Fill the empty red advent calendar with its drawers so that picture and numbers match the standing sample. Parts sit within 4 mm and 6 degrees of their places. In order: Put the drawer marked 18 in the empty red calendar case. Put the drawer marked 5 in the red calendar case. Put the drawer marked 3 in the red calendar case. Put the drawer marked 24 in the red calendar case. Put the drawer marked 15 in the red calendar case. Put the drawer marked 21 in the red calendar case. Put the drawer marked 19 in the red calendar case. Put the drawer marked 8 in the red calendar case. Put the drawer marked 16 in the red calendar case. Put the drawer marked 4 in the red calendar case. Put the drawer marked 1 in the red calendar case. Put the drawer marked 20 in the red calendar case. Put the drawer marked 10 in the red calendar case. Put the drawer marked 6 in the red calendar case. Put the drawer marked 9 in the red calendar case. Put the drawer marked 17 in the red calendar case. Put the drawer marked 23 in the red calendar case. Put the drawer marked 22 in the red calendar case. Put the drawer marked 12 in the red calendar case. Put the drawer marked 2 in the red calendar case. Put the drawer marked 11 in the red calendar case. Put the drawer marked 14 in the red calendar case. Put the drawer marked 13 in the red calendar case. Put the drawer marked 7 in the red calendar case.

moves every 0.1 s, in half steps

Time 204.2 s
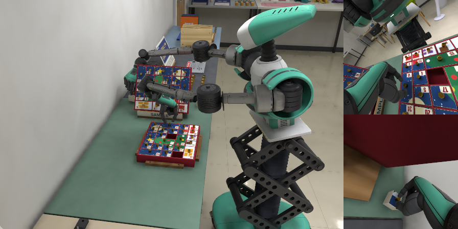C527 R441683684485599508454500411003t515533624i516557624m506544568r490541560l478540555e537623687 L494680597501600501405501469012t515473625i515435626m506456573r490459565l478460558e534628543

R493434516502504502500i500498500 L501450438500472500500r500501501e493480394
R489432528504506504500 L500468404500458500500l501501501e503490354
R482432537506508508500 L499482380500446500500e523500335
R482436541508510510500i500497499 L500488368502438500500e541504338
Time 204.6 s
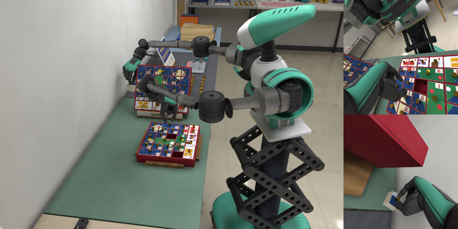C527 R439671689483598510451501413003t515533624i516557625m506544568r490541560l478540555e536618686 L494672582499600501415500448010t515471625i515435626m506456574r490460566l478460559e535626514

R492434540507506512500t500503499 L502488364502436500500e559500348
R506430534507498514500 L502490362500436498500e572500365
R523428525507490514500 L502490364500436498500e581500382
R535430514507484512500 L500490364500436500500e585496398
